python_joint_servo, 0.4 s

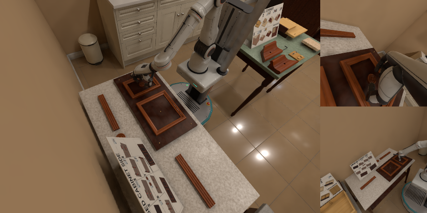R joints 1 7 130 -70 49 97, 522 -124 38, 0 -1 -100, 38 -92 1, 27, tips 23 33 155, 23 101 157, 9 62 105, -14 57 92, -30 56 82. Torso joints 455. Base. Camera 907 449 873, -38 -35 -86, -76 64 7
arm.servo_j([0.019, 0.120, 2.270, -1.213, 0.849, 1.698])
arm.gripper.move(0.027)
arm.move_thumb(0.023, 0.033, 0.155)
arm.move_index(0.023, 0.101, 0.157)
arm.move_middle(0.009, 0.062, 0.105)
arm.move_ring(-0.014, 0.057, 0.092)
arm.move_little(-0.030, 0.056, 0.082)
torso.move(0.455)
base.move(0.000, 0.000, 0.000)

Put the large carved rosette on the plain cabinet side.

arm.servo_j([-0.009, 0.076, 2.262, -1.230, 0.839, 1.686])
arm.gripper.move(0.036)
arm.move_thumb(0.019, 0.026, 0.168)
arm.move_index(0.022, 0.106, 0.168)
arm.move_ring(-0.014, 0.057, 0.093)
arm.move_little(-0.030, 0.056, 0.084)
